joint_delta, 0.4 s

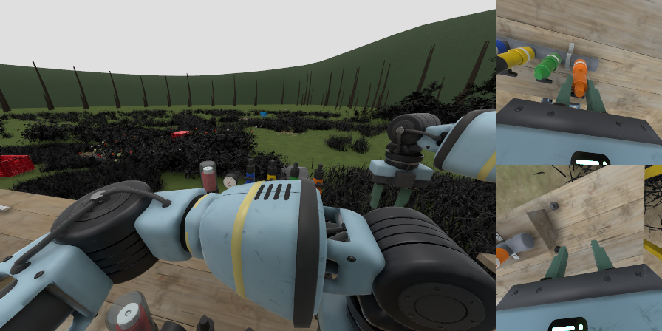R joints 144 44 -108 67 -74 97 -140, 602 -381 229, 0 -1 -100, -32 -95 1, 45. L joints 128 -10 -83 97 100 -94 96, 316 -137 164, -1 0 -100, -21 -98 0, 25. Torso joints 380. Base. Camera 217 0 501, 93 0 -37, 0 -100 0

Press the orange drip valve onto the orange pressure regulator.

L497499494501492504505475 B500500500
